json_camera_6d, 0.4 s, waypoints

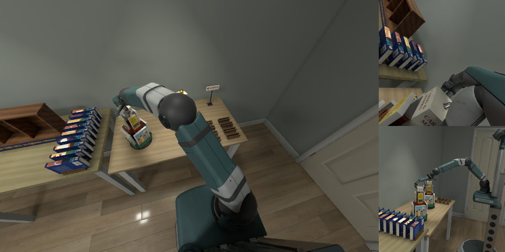R -398 -102 769, -12 43 89, -79 -59 18, 67, tips 15 5 124, 21 86 125, 4 87 126. Base. Head -9 50. Camera 874, 0 -64 -77
{"arm": {"position": [-0.398, -0.102, 0.769], "rotation": [-0.604, 0.682, -0.411, -0.788, -0.588, 0.182], "gripper": 0.067, "thumb": [0.015, 0.005, 0.124], "index": [0.021, 0.086, 0.125], "middle": [0.004, 0.087, 0.126]}, "base": [0.000, 0.000, 0.000], "head": [-0.158, 0.878]}

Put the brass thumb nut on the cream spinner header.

{"arm": {"position": [-0.396, -0.123, 0.709], "rotation": [-0.601, 0.671, -0.435, -0.794, -0.564, 0.228], "gripper": 0.072, "thumb": [0.015, 0.003, 0.124], "index": [0.021, 0.090, 0.125], "middle": [0.004, 0.090, 0.125]}, "base": [0.000, 0.000, 0.000], "head": [-0.156, 0.878]}
